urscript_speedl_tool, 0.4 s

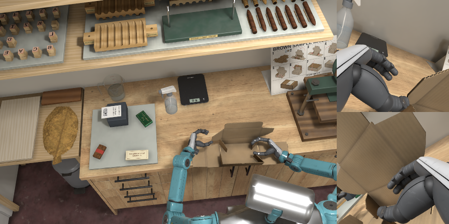R 323 1598 762, -99 11 -5, -6 -13 99, 38, tips 15 20 124, 21 73 125, 4 73 125. L 84 1554 811, 87 38 31, 34 0 -94, 45, tips 15 -17 124, 22 -77 126, 4 -77 126. Base. Camera 1676, -7 84 53, 100 8 0

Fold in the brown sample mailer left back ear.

speedl(in_tool([0.012, 0.001, 0.000, 0.00, 0.00, 0.00]), a=5) # right
rq_move(155) # right
set_thumb([0.000, 0.000, 0.000]) # right
set_index([0.000, 0.000, 0.000]) # right
set_middle([0.000, 0.000, 0.000]) # right
speedl(in_tool([0.000, 0.008, -0.002, -0.03, 0.00, 0.02]), a=5) # left
rq_move(134) # left
set_thumb([0.000, 0.000, 0.000]) # left
set_index([0.000, 0.000, 0.000]) # left
set_middle([0.000, 0.000, 0.000]) # left
set_base([0.000, 0.000, 0.000])
